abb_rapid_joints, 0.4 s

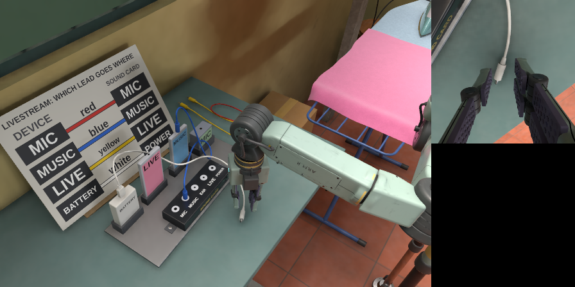R joints -101 104 80 93 75 99 53, 541 417 54, 0 0 -100, -73 -68 1, 27. Torso joints 574. Base. Camera 264 913 810, 42 -57 -71, -80 -60 1
MoveAbsJ [-101.1,103.9,80.0,92.9,75.2,99.2,52.9], vmax, fine, tool0;
g_MoveTo 27.4;
Set_torso [574.4];
Set_base [0.0,0.0,0.0];

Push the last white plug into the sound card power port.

MoveAbsJ [-100.7,101.4,80.5,93.9,77.7,98.7,68.6], vmax, fine, tool0;
Set_base [0.0,0.2,0.0];
